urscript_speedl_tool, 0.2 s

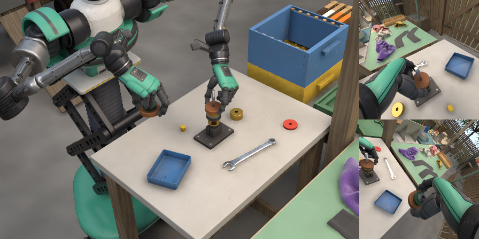R -127 825 1039, 0 100 1, 94 0 -34, 50, tips 15 13 125, 24 78 125, 6 78 126, -10 43 56, -22 42 51. L 55 992 1244, -35 90 -24, -57 0 82, 33, tips 15 -13 124, 15 -79 126, 6 -44 71, -10 -40 63, -21 -39 57. Base. Camera 1941, -4 64 77, 100 6 0

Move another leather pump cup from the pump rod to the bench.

speedl(in_tool([0.000, 0.000, 0.000, 0.00, 0.00, 0.00]), a=5) # right
rq_move(162) # right
set_thumb([0.000, 0.000, 0.000]) # right
set_index([0.000, 0.000, 0.000]) # right
set_middle([0.000, 0.000, 0.000]) # right
set_ring([0.000, 0.000, 0.000]) # right
set_little([0.000, 0.000, 0.000]) # right
speedl(in_tool([0.024, -0.002, -0.052, 0.00, 0.00, 0.00]), a=5) # left
rq_move(207) # left
set_thumb([0.001, -0.007, 0.000]) # left
set_index([0.002, 0.007, -0.003]) # left
set_middle([0.000, 0.000, -0.006]) # left
set_ring([0.000, 0.000, -0.006]) # left
set_little([0.000, 0.000, 0.000]) # left
set_base([0.000, 0.000, 0.00])
